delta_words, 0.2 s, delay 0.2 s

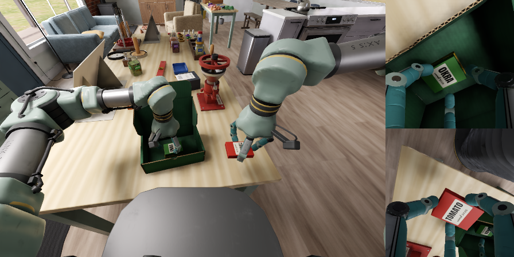R 155 350 247, 0 100 0, -100 0 -3, 51, tips 0 -29 146, 31 19 146, -31 18 146. L -95 458 338, 0 100 0, -97 0 -24, 61, tips 0 37 147, 33 -19 147, -34 -19 147. Base. Head 0 47. Camera 1297, 0 73 68, 100 0 0

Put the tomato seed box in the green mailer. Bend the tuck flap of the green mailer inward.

R left 104 down 18 away 40 ccw 10 close 15t500504498i487496497m513497497 L left 8 up 71 near 16 tipaway 8 cw 15 tipright 15 close 18t500491500i491505500m508505500 B500500500
